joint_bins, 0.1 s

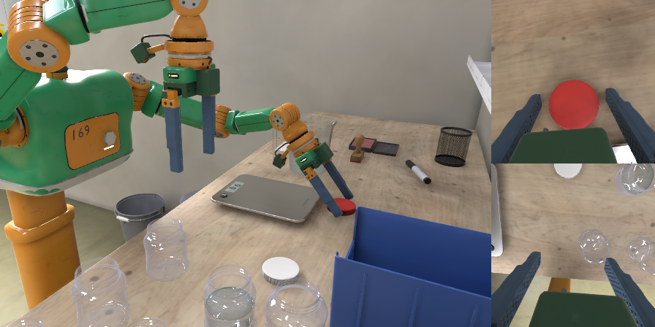R joints 135 -1 -124 47 -36 100 -140, 397 -42 195, 0 0 -100, 0 -100 0, 80. L joints 59 37 -40 70 45 -68 14, 581 256 17, 64 -3 -77, -5 -100 0, 80. Torso joints 769. Camera 715 -507 399, -41 84 -37, 90 44 1

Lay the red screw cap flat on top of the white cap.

128 128 128 128 128 128 128 255 128 128 128 128 128 128 128 172 128
